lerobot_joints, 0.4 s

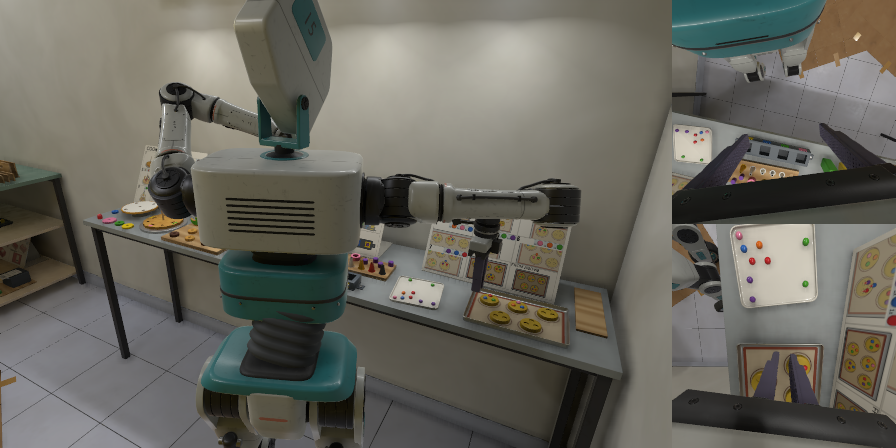R joints 59 95 -77 107 86 -71 133, 330 -509 68, 1 -1 -100, 87 -49 1, 18. L joints 125 20 -104 122 -62 73 -87, 300 41 244, 0 0 -100, 0 100 0, 128. Torso joints 391. Base. Camera -758 -194 688, 92 9 -38, 10 -99 1
{"right_j1.pos": 59.0, "right_j2.pos": 94.7, "right_j3.pos": -77.4, "right_j4.pos": 106.9, "right_j5.pos": 86.4, "right_j6.pos": -71.5, "right_j7.pos": 132.6, "right_grip.pos": 14, "left_j1.pos": 124.8, "left_j2.pos": 20.4, "left_j3.pos": -104.3, "left_j4.pos": 121.7, "left_j5.pos": -62.0, "left_j6.pos": 73.2, "left_j7.pos": -87.1, "left_grip.pos": 100, "t1.pos": 390.6, "forward.pos": 0.0, "left.pos": 0.0, "turn_left.pos": 0.0}

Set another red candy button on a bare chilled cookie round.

{"right_j1.pos": 58.8, "right_j2.pos": 85.5, "right_j3.pos": -74.6, "right_j4.pos": 116.5, "right_j5.pos": 80.6, "right_j6.pos": -77.0, "right_j7.pos": 145.6, "right_grip.pos": 14, "left_j1.pos": 124.8, "left_j2.pos": 20.5, "left_j3.pos": -104.3, "left_j4.pos": 121.7, "left_j5.pos": -62.0, "left_j6.pos": 73.2, "left_j7.pos": -87.1, "left_grip.pos": 100, "t1.pos": 390.6, "forward.pos": 0.0, "left.pos": 0.0, "turn_left.pos": 0.0}
